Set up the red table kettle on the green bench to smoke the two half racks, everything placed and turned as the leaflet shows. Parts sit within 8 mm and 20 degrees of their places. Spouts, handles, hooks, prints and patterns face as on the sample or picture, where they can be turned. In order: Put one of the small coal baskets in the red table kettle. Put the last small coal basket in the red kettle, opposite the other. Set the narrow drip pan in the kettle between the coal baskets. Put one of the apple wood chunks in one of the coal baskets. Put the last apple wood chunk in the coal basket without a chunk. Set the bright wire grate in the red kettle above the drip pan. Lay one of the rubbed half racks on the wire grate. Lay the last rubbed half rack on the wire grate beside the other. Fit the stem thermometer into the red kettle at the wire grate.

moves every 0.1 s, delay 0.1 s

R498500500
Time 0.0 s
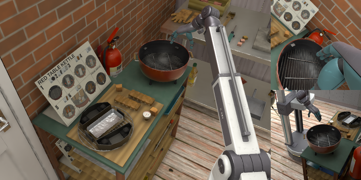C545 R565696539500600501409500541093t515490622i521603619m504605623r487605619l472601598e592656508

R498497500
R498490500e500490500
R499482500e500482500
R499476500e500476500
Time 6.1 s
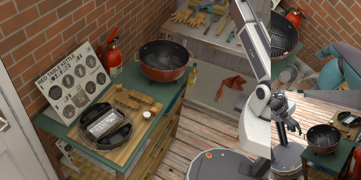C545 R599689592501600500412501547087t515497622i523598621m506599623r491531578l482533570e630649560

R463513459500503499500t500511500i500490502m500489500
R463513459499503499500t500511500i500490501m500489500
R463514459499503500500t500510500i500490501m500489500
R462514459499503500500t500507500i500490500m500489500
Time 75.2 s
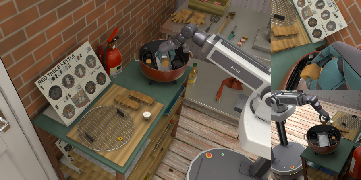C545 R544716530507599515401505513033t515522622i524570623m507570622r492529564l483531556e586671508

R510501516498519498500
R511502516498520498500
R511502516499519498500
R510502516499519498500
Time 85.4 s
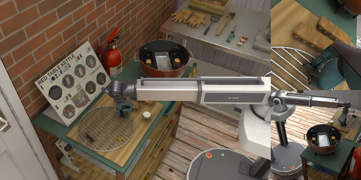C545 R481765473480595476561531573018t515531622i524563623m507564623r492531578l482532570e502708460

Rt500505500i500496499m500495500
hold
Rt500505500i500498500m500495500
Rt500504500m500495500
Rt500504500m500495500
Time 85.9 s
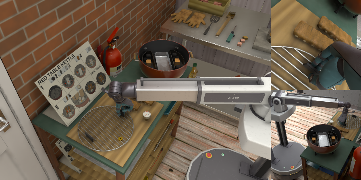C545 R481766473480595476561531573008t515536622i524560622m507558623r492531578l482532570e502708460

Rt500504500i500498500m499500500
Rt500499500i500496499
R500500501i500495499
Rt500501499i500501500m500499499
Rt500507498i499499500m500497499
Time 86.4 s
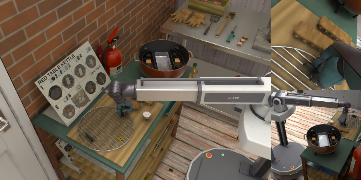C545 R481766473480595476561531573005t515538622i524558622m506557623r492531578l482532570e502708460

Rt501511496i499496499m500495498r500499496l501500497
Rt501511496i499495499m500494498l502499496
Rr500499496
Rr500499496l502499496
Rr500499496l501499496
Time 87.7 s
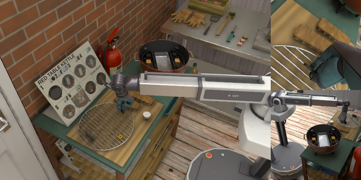C545 R482753474472590466557544570003t516538622i523557622m505556622r492528565l483530557e507698465

R514457513496502504500
R523457519497505502500
R531461525498507501500
R534466529499508501500
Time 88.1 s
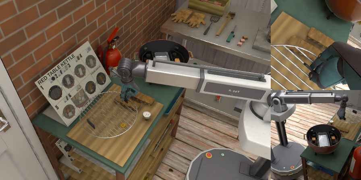C545 R490737481468588466560547565003t516538622i523557622m506556622r492528565l483530557e516683473

R536471531499509501500
R537474532499509501500
R539477533499509500500
R539479534499509500500
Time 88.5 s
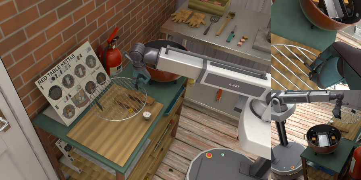C545 R505726494464589470568546557003t516538622i523557622m506556622r492528565l483530557e530673484

R539480535499509501500
R539482534500509501500
R540483535500509501500
R540484535499509501500
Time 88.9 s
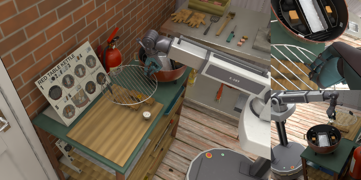C545 R522719509461589476575546547004t516538622i523557622m506556622r492528565l483530557e544667496

R539485536499509501500t501526487i499489497r500501498
R539486536500510501500
R539487536500510501500
R540489536500509501500
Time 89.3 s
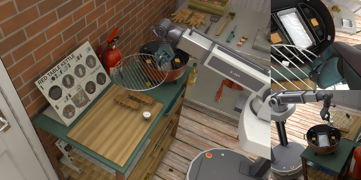C545 R538713525458589481581546536003t516538622i524556622m506556622r492529564l483530557e558663509

R540490536500509501500
R540490537500510501500
R539492536500510502500
R539494537500509502500
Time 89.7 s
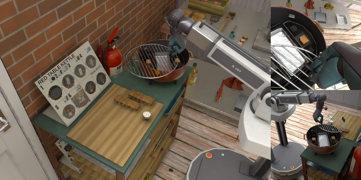C545 R555709541455588488585547524003t515538622i524556622m506556622r492529564l483530557e572660522

R538497537500509501500
R536499537500508500500
R532503533500506500500i498491497m499489495
R525506528
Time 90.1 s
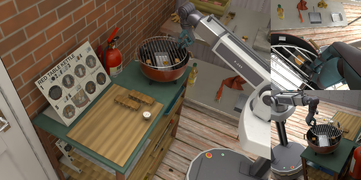C545 R570709557454589492587546515003t515538622i524556622m506556622r492529564l483530557e584660535

R515509519500501501500
R508510510
R502506503
R500501501
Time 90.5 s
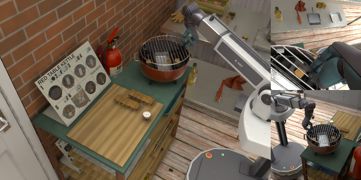C545 R574713562455589493588546514003t515538622i524556622m506556622r492529564l483530557e587663539

hold
R500499500500500502500
Rt501527486
R499501499500502502500
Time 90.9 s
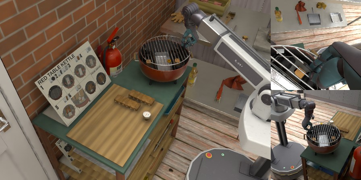C545 R574713562454589493588546514003t515538622i524556622m506556622r492529564l483530557e588663539

R499504499500503501500
R498507499500503499500
R497508499500502498500
R496509500500500498500
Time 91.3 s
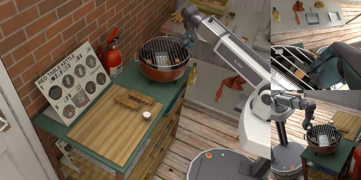C545 R574717561457590495590543511003t515538622i524556622m506556622r492529564l483530557e586665539

R496510500500500498500
R496511500500500498500
R497512500500500498500
R498512500500500499500
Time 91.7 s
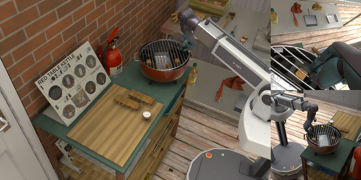C545 R572721561461592495592539511003t515538622i524556622m506556622r492529564l483530557e582670539

R499512500500501500500
R500512500
R501512500
R501512500
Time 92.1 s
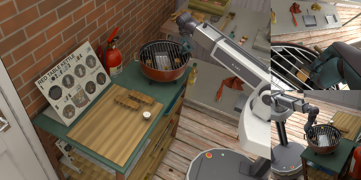C545 R573727561462592496592538510002t515539622i524556622m506556622r492529564l483530557e582675539

R500511501500501500500
R500507501
hold
hold
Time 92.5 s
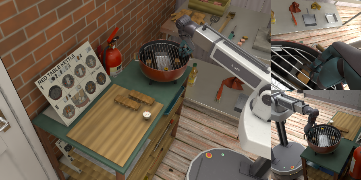C545 R573730561462593496592538509002t515539622i524556622m506556623r492529564l483530557e582677539

R498499500500500494500
R497499500500500488500t501519491i499493498m500491496
R497499500501500491500t500507498i500498500m500497499r500500499
Rt500499500i500501500m499500500r500500501l500500501
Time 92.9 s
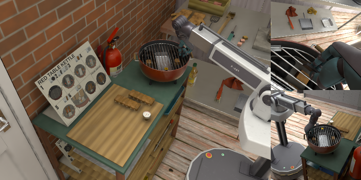C545 R572730561473596497596527509002t515539622i524556622m506556623r492529564l483530557e576678539

Rt500499500m499501500r499500500l499500500
Ri500501500r500500499l501500500
Rt500500499i500501500m500501499r500500499l501500500
Rt500497500i500503501m500503500
Rt500495500i500505501m500505500r500500503l500500503
Ri500504501m501504500r500499505l500501508
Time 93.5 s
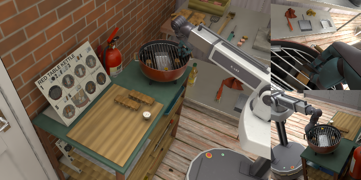C545 R573730561473596497596527510009t514536622i524560622m505560623r492529565l483530557e576678538

Rm501502500r499501509l500500506
Rl500502506
Rl500501506
Rr500501503l500501503
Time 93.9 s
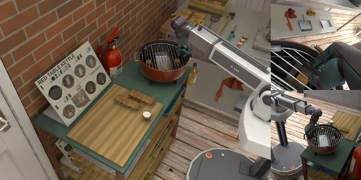C545 R573730561473596497596528510015t514533622i524562623m506563623r491529574l482531565e576678538

Rr500501503l500501502
Rl500501502
Ri499501500r500501502l500501504
hold
R499501500l500500502
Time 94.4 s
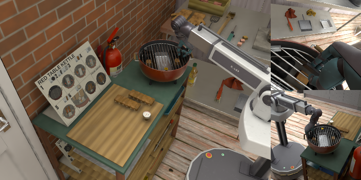C545 R573730561473596497596528510015t514532622i523562623m506563623r491531578l482533570e576678538

Ri500501500
Ri501501500
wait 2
R500491500501500500500
R499481499502499501500t501498500i500504501m500503500
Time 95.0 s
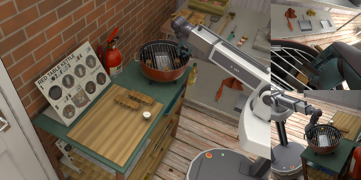C545 R573729561473596497596527510015t514532622i524563623m506563623r492531579l482532570e576677538

R494469495505498503500t501494500i500506501m500506500
R487462489507496504500t500491500i500508500m500509500
R475466481506493502500t500489500i500509500m500510500
R463475473504489499500t500489500i500511499m500511500
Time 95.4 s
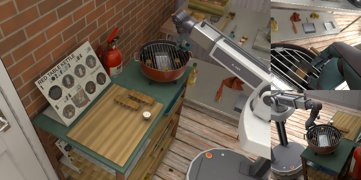C545 R565713555469595503593530520037t515522622i524573623m506574623r492531579l482532570e574666530

R457486469503488497500t500489500i500511500m500511500
R455494468503487496500t500489500i500511500m500511500
R454500467502487496500t500492500
R455505468502488496500t500495500
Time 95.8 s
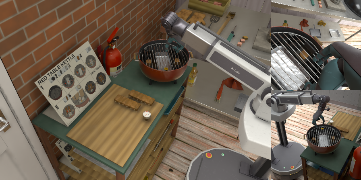C545 R549711542474596502590524536060t515511622i524585623m506585623r492531579l482532570e558663514

R455508468502488495500
R455511468501487495500
R456514468501487494500
R456516469501487494500
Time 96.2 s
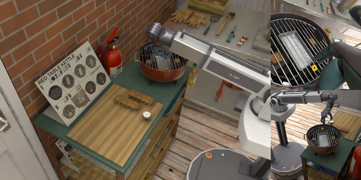C545 R528717525483599501582513555063t515509622i524586623m506586623r492531579l482532570e540668499

R456518469501487493500
R458521470501487493500
R459523470501487493500
R460526471502488493500
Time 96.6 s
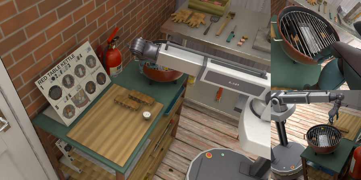C545 R513724513492600501573505568063t515509622i524586623m506586623r492531579l482532570e523677484

R461529472502487493500
R463531474502487494500
R466535475503487495500
R469540477503487495500
